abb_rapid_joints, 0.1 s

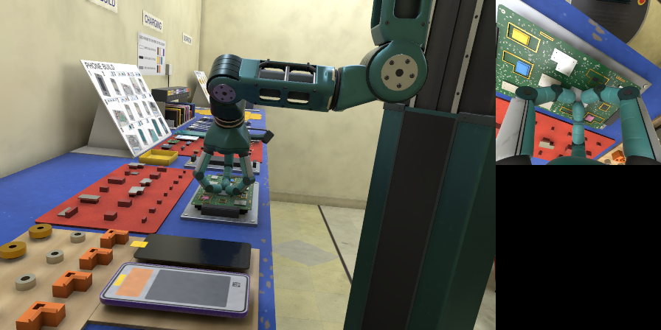R joints 28 -11 101 -40 -88 -92, 257 -174 22, 0 -1 -100, 42 91 0, 10, tips 0 -14 135, 11 7 134, -12 7 135. Torso joints 813. Base. Camera 474 457 262, -38 -89 -25, -93 37 9
MoveAbsJ [27.8,-10.5,101.0,-40.1,-88.3,-92.4], vmax, fine, tool0;
g_MoveTo 10.3;
Set_thumb [0.0,-13.7,134.6];
Set_index [11.5,6.6,134.4];
Set_middle [-11.5,6.7,134.5];
Set_torso [812.8];
Set_base [0.0,0.0,0.0];

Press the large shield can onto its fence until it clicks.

MoveAbsJ [27.8,-10.4,99.4,-39.9,-87.5,-91.7], vmax, fine, tool0;
g_MoveTo 0.4;
Set_thumb [0.0,-10.2,132.5];
Set_index [5.4,3.1,130.8];
Set_middle [-5.5,3.1,130.9];
Set_torso [812.0];
